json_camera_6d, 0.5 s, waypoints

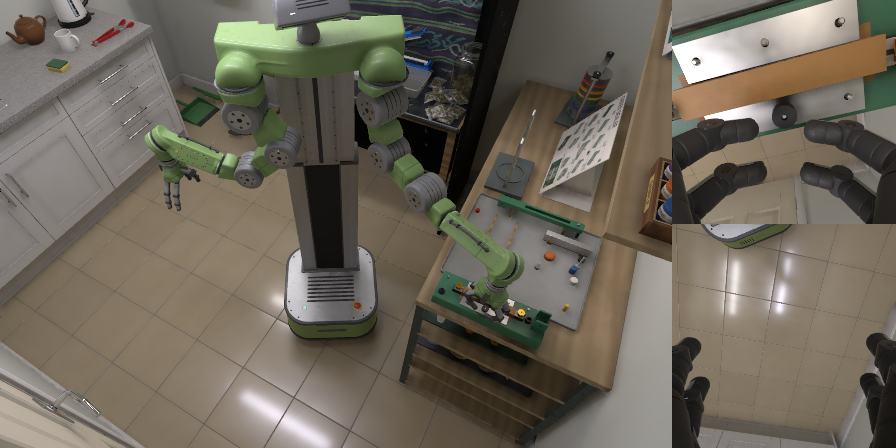R -565 -119 1640, 4 62 79, -29 76 -58, 126, tips 18 -74 147, 18 74 147, -18 74 147, -18 -74 147. L 457 264 1367, 3 62 78, 70 55 -46, 31, tips 19 21 130, 18 -26 130, -18 -20 130, -18 21 130. Base. Camera 1341, -4 -62 -79
{"right": {"position": [-0.565, -0.119, 1.640], "rotation": [0.956, 0.208, -0.208, -0.292, 0.759, -0.583], "gripper": 0.126, "thumb": [0.018, -0.074, 0.147], "index": [0.018, 0.074, 0.147], "middle": [-0.018, 0.074, 0.147], "ring": [-0.018, -0.074, 0.147]}, "left": {"position": [0.457, 0.264, 1.367], "rotation": [0.717, -0.562, 0.413, 0.696, 0.548, -0.463], "gripper": 0.031, "thumb": [0.019, 0.021, 0.130], "index": [0.018, -0.026, 0.130], "middle": [-0.018, -0.020, 0.130], "ring": [-0.018, 0.021, 0.130]}, "base": [0.000, 0.000, 0.000]}

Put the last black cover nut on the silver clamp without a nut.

{"right": {"position": [-0.565, -0.118, 1.640], "rotation": [0.956, 0.208, -0.208, -0.292, 0.758, -0.583], "gripper": 0.126, "thumb": [0.018, -0.074, 0.147], "index": [0.018, 0.074, 0.147], "middle": [-0.018, 0.074, 0.147], "ring": [-0.018, -0.074, 0.147]}, "left": {"position": [0.456, 0.253, 1.352], "rotation": [0.717, -0.561, 0.413, 0.696, 0.550, -0.462], "gripper": 0.026, "thumb": [0.019, 0.022, 0.130], "index": [0.018, -0.021, 0.130], "middle": [-0.018, -0.020, 0.130], "ring": [-0.018, 0.020, 0.130]}, "base": [0.000, 0.000, 0.000]}
